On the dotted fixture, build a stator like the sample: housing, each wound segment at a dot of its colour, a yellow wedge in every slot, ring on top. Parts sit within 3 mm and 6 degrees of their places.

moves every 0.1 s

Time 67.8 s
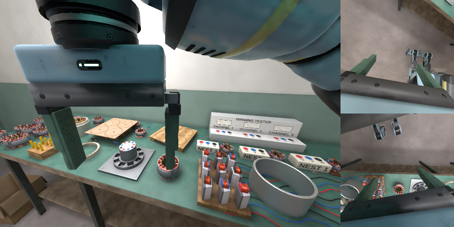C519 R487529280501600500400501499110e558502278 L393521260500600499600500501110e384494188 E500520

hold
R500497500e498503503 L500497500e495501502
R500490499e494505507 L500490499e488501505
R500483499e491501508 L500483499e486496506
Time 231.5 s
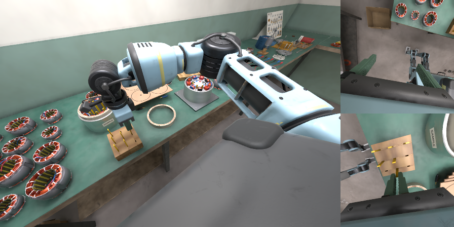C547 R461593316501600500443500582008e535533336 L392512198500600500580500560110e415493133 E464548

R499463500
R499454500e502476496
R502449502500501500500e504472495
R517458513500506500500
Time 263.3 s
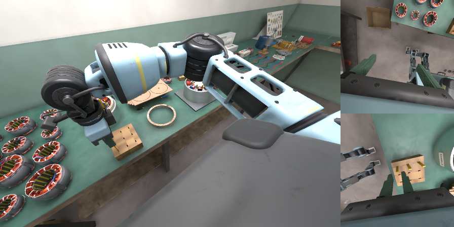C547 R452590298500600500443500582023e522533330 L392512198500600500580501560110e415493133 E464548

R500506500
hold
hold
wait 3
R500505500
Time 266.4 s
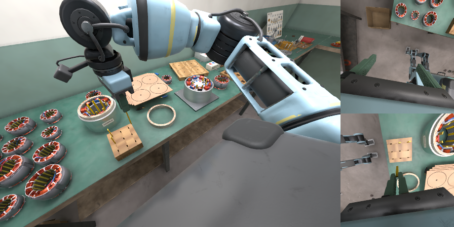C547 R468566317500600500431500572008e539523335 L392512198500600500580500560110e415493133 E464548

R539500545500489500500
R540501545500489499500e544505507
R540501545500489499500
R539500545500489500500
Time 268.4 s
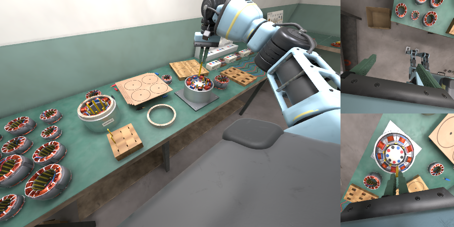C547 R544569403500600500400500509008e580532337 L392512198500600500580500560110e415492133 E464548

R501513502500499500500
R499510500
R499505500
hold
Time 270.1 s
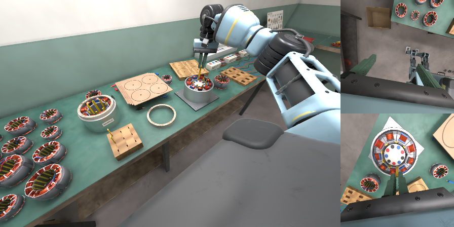C547 R544575403500600500400500508008e581535337 L392512198500600500580500560110e415492133 E464548

R500505500
R500504500
R500503500
hold
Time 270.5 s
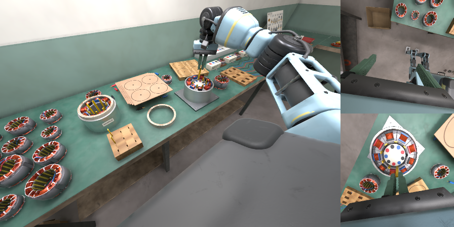C547 R544577403500600500400500508008e582535337 L392512198500600500580500560110e415492133 E464548

hold
hold
R500507500
R500514500
R500520500
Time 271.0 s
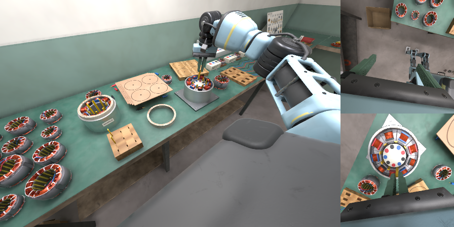C547 R544581403500600500400500508008e582537337 L392512198500600500580500560110e415492133 E464548

R500521500
R500518500
R500512499e503501499
R500509500
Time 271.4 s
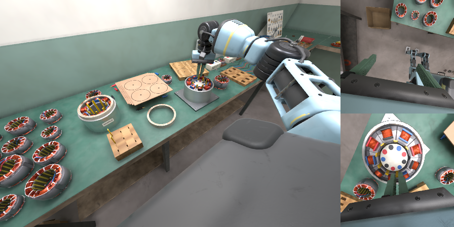C547 R544588403500600500400500508008e583539337 L392512198500600500580500560110e415492133 E464548

R500507500500500500509
R500505500
hold
hold
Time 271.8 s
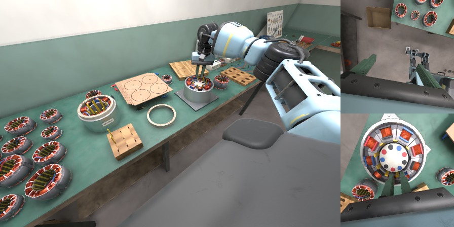C547 R544590403500600500400500508017e583540337 L392512198500600500580500560110e415492133 E464548

hold
hold
hold
R500492500
R499483499500501500506
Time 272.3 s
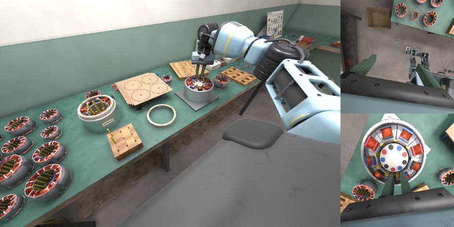C547 R544589403500600499400500508017e583539337 L392512198500600500580500560110e415492133 E464548

R493475493501502500500
R484473485500504500500
R472482473500507500500
R462495463500509500500
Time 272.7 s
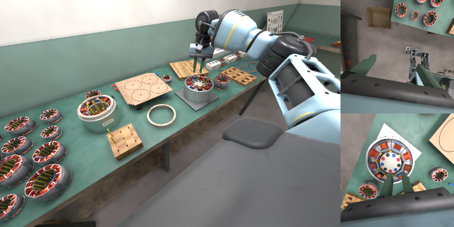C547 R537579396500600500401500514023e584536337 L392512198500600500580500560110e415492133 E464548

R459502459499511500500
R457503458499511500500
R456503458500511500500e490498503
R457503458499511500500e487497503
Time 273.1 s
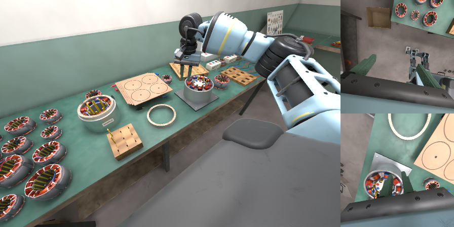C547 R518579378501600501405500530023e583536337 L392512198500600499580501560110e415492133 E464548

R458502458499511501500e483499504
R457502458499511501500e480500504
R457503458500511500500e475497504
R457503458500511500500
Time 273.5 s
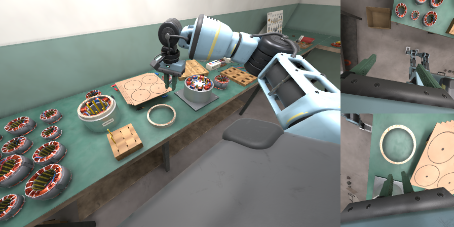C547 R500581359500600500411500546023e573536339 L392512198500600499580501560110e415493133 E464548

R457503458499512500500
R458503458499512500500
R458502458500511501500
R458502458500511501500
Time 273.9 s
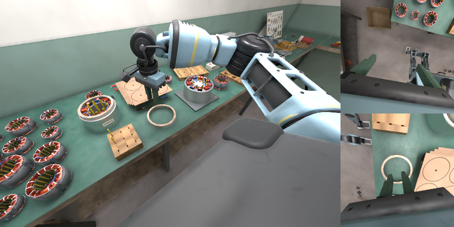C547 R481582341500600500420500560023e557536340 L392512198500600499580501560110e415493133 E464548

R458503458500511500500e456496495
R457503458500511500500e455494492
R458502459499511500500
R459502460499511500500
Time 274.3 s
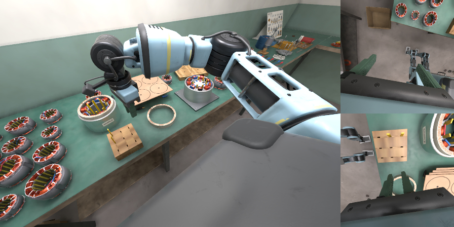C547 R463583322501600500431500573023e538534336 L392512198500600499580501559110e415492133 E464548

R463503463500510501500
R468504468500508501500
R476506476500506500500
R484508484500504500500
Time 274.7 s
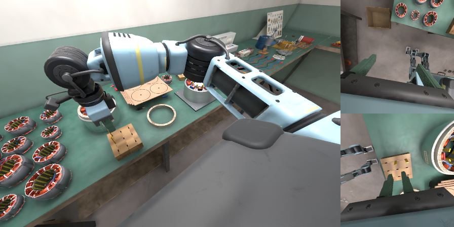C547 R449585308501600500441500581023e522534330 L392512198500600499580501560110e415492133 E464548

R491512492500503501500
R497514497
R500511500
R500506500
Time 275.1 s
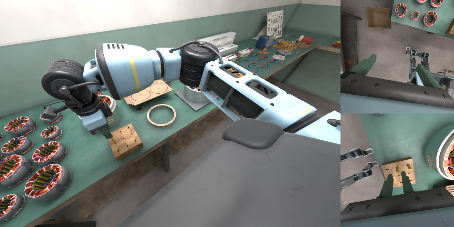C547 R446590306500600500444500583023e520537329 L392512198500600500580501560110e415492133 E464548

hold
hold
hold
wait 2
R500505500
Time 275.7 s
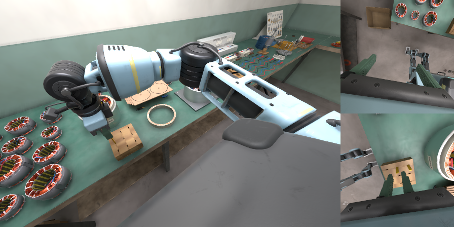C547 R446591306500600500443500582023e520537329 L392512198500600500580500560110e415492133 E464548

R500510500
R500511500
R500509501
R500508500
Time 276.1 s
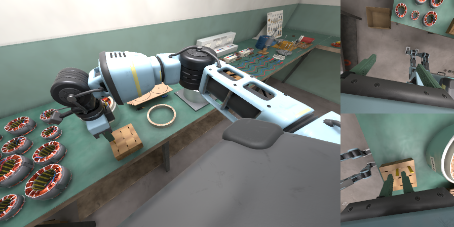C547 R446595306500600500443500582023e520539329 L392512198500600500580500560110e415492133 E464548

R500506500500500500484
R500503500
hold
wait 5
R500499500
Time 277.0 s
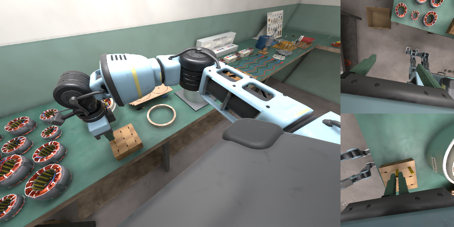C547 R446596306500600500443500582008e520540329 L392512198500600500580500560110e415492133 E464548

R500491500
R500481500
R500472500
R500464500
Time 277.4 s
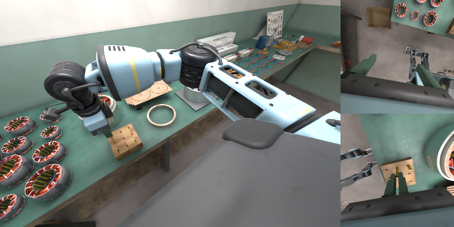C547 R446589306500600500443500582008e520537329 L392512198500600500580500560110e415492133 E464548

R499453500e499473496
R502448503500501500500e500469495
R516458516500507500500
R531474532500515499500
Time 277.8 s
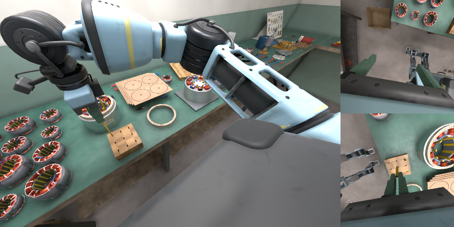C547 R449569309500600500447499585008e523525329 L392512198500600500580500560110e415492133 E464548

R540489542500519499500
R542497544500521500500
R543500544500521500500
R542500544500521500500
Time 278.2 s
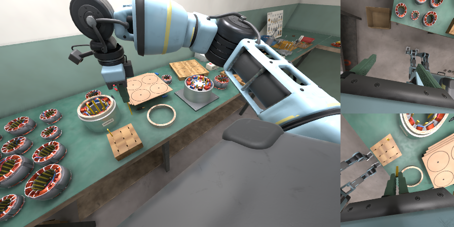C547 R467566328500600500475500597008e542525336 L392512198500600500580500560110e415492133 E464548

R542500545500521500500
R542500545500521499500e540502505
R543500544500521499500e538499502
R542500543500520500500
